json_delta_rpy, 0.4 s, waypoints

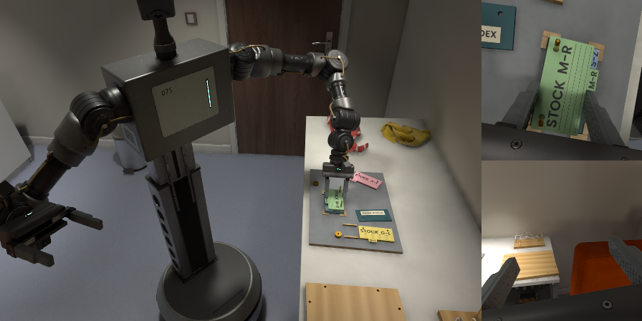R 433 -450 1304, 87 49 -7, 49 -83 27, 110. L 445 387 892, 26 -33 -91, -77 -64 1, 54. Base. Camera 974 -445 1778, -64 48 -60, 64 77 -7

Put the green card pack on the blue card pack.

{"right": {"position": {"x": -0.2, "y": -0.1, "z": 0.0}}, "left": {"position": {"x": 0.0, "y": -0.3, "z": 0.3}, "grip": 0.61}, "base": {"forward": 0.3, "left": 0.0, "turn_left": 0.0}}
